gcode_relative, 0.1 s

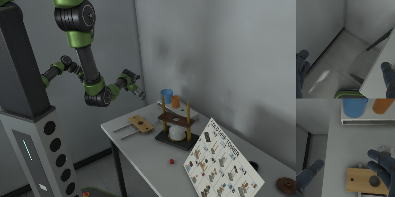R 576 -137 881, 44 -19 -88, -38 -93 1, 80, tips 0 -49 145, 12 48 147, -12 48 147. L 499 173 971, 57 0 -82, 0 -100 0, 126, tips 0 75 145, 12 -74 147, -12 -74 147. Base. Camera -689 -974 1690, 75 45 -48, 47 -88 -10

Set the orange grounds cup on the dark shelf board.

T1 G91 G1 X-0.2 Y0.9 Z0.3 A-0.1 B0.0 C0.0 S80.1
T2 G91 G1 X-0.2 Y1.0 Z-0.1
M100 (base) 1.5 -9.6 0.0
